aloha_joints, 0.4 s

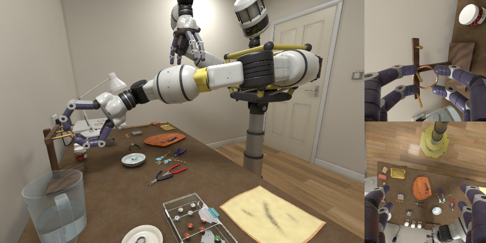R joints 118 12 -77 84 117 -110 -29, 571 -1 509, 0 0 -100, -33 94 0, 202, tips 29 -117 235, 29 116 235, -29 116 235, -29 -116 235. L joints 89 24 -99 66 -151 52 -99, 1169 309 188, 88 17 -44, -43 -8 -90, 41, tips 30 34 211, 29 -33 210, -29 -31 211, -29 32 210. Torso joints 608. Camera 935 1043 381, -29 -93 -24, -95 31 -2
[1.545, 0.425, -1.721, 1.150, -2.642, 0.914, -1.731, 0.20, 0.030, 0.034, 0.211, 0.029, -0.033, 0.210, -0.029, -0.031, 0.211, -0.029, 0.032, 0.210, 2.053, 0.206, -1.337, 1.466, 2.035, -1.922, -0.509, 1.00, 0.029, -0.117, 0.235, 0.029, 0.116, 0.235, -0.029, 0.116, 0.235, -0.029, -0.116, 0.235, 0.608]

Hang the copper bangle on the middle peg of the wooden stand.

[1.535, 0.425, -1.724, 1.149, -2.658, 0.908, -1.717, 0.13, 0.029, 0.032, 0.209, 0.029, -0.029, 0.209, -0.029, -0.026, 0.209, -0.029, 0.029, 0.209, 2.053, 0.207, -1.337, 1.467, 2.035, -1.921, -0.509, 1.00, 0.029, -0.117, 0.235, 0.029, 0.116, 0.235, -0.029, 0.116, 0.235, -0.029, -0.116, 0.235, 0.608]
